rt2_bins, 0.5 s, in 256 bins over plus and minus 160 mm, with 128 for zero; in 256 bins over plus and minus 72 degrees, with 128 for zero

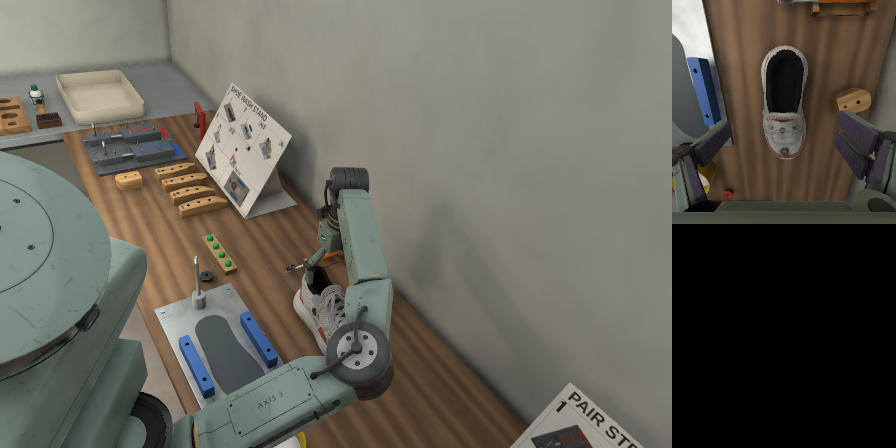R 485 495 173, 0 0 -100, 80 60 0, 120. Base. Camera 446 -283 916, 3 79 -61, 99 6 13

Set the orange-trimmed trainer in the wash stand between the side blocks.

0 135 118 97 128 127 128 0 128 128 128
